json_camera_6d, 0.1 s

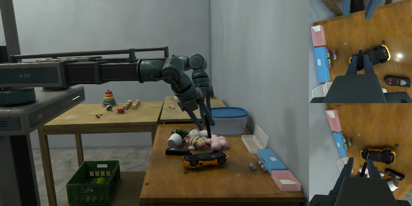R 178 74 931, 52 73 45, -85 41 32, 34. L 203 77 1032, 13 98 -14, -97 16 18, 14. Camera 1227, -6 -98 -20
{"right": {"position": [0.178, 0.074, 0.931], "rotation": [-0.050, 0.545, -0.837, -0.854, 0.411, 0.318], "gripper": 0.034}, "left": {"position": [0.203, 0.077, 1.032], "rotation": [-0.197, -0.114, -0.974, -0.971, 0.157, 0.178], "gripper": 0.014}}

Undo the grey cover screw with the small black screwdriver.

{"right": {"position": [0.178, 0.075, 0.927], "rotation": [-0.050, 0.544, -0.838, -0.854, 0.411, 0.318], "gripper": 0.034}, "left": {"position": [0.209, 0.084, 1.041], "rotation": [-0.095, -0.003, -0.995, -0.990, 0.102, 0.095], "gripper": 0.000}}
